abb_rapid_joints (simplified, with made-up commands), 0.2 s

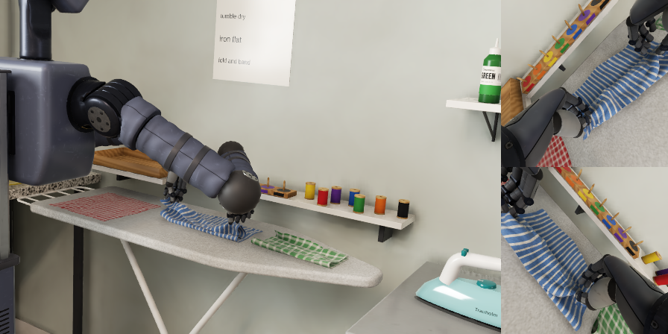R joints 25 59 -33 114 -133 67 -151, 500 -292 929, -6 -1 -100, 98 20 -7, 13, tips 15 31 125, 20 59 125, 4 59 125, -12 60 121, -28 62 109. L joints 63 7 -77 93 40 -90 66, 491 -83 948, -20 5 -98, -95 22 20, 0, tips 19 -47 122, 23 -59 126, 4 -48 121, -13 -50 122, -28 -52 109. Torso joints 759. Base. Camera -926 -1122 1403, 86 47 -19, 49 -87 7
T_ROB_R: MoveAbsJ [24.5,59.0,-33.5,114.4,-133.0,67.1,-151.5], v10, fine, tool0;
T_ROB_R: g_MoveTo 13.4;
T_ROB_R: Set_thumb [14.9,30.9,125.1];
T_ROB_R: Set_index [20.1,59.3,125.1];
T_ROB_R: Set_middle [4.4,59.3,125.4];
T_ROB_R: Set_ring [-12.2,60.0,121.4];
T_ROB_R: Set_little [-27.8,62.0,109.5];
T_ROB_L: MoveAbsJ [63.2,7.0,-76.9,93.2,40.2,-89.9,65.6], v10, fine, tool0;
T_ROB_L: g_MoveTo 0.0;
T_ROB_L: Set_thumb [18.5,-47.0,121.6];
T_ROB_L: Set_index [23.1,-58.7,126.0];
T_ROB_L: Set_middle [3.9,-48.3,121.5];
T_ROB_L: Set_ring [-12.5,-50.3,121.7];
T_ROB_L: Set_little [-27.8,-52.4,109.2];
Set_torso [759.5];
Set_base [0.0,0.0,0.0];

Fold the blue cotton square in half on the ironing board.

T_ROB_R: MoveAbsJ [24.6,58.8,-33.6,114.3,-133.1,67.2,-151.5], v10, fine, tool0;
T_ROB_R: g_MoveTo 16.0;
T_ROB_R: Set_thumb [15.0,30.8,124.9];
T_ROB_R: Set_index [20.8,61.9,125.2];
T_ROB_R: Set_middle [4.4,61.7,125.2];
T_ROB_R: Set_ring [-12.2,62.5,121.4];
T_ROB_R: Set_little [-27.8,64.7,109.5];
T_ROB_L: Set_thumb [21.1,-78.5,101.5];
T_ROB_L: Set_index [19.1,-33.6,114.7];
T_ROB_L: Set_middle [4.4,-44.7,119.6];
T_ROB_L: Set_ring [-12.5,-50.2,121.7];
